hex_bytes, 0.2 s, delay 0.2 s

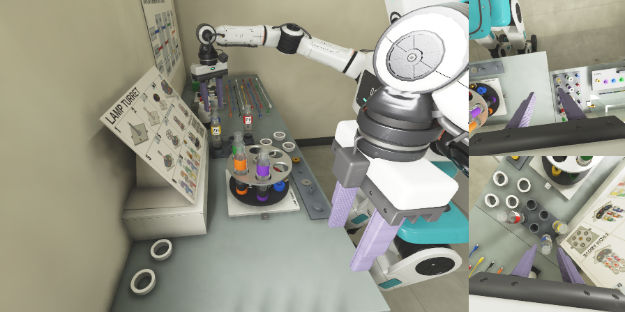R -101 356 852, 0 100 0, -82 0 -57, 52. L 154 301 198, 0 100 0, 8 0 -100, 60. Base. Camera 547, -3 58 81, 100 5 0

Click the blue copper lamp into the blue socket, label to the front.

7FB80193180080080098E80080080080080080087F800800800
